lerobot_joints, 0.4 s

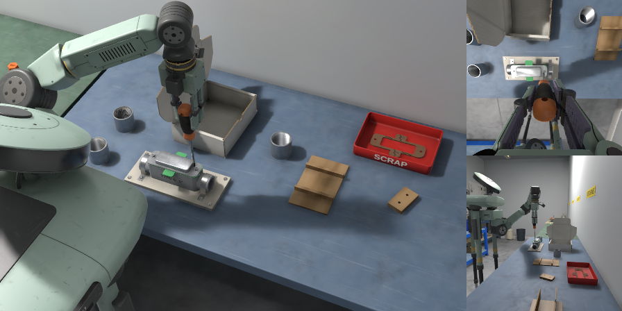R joints -58 119 54 107 50 110 -67, 569 -47 251, 1 0 -100, 1 -100 0, 31. Torso joints 590. Base. Camera -342 -640 1249, 61 32 -72, 43 -90 -5
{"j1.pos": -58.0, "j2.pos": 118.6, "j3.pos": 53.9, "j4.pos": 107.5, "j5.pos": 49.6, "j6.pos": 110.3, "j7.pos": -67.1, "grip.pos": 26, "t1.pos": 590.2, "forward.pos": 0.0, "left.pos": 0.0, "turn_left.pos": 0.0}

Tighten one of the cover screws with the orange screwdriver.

{"j1.pos": -57.8, "j2.pos": 118.5, "j3.pos": 54.2, "j4.pos": 107.2, "j5.pos": 49.8, "j6.pos": 110.2, "j7.pos": -66.9, "grip.pos": 0, "t1.pos": 590.2, "forward.pos": 0.0, "left.pos": 0.1, "turn_left.pos": 0.0}
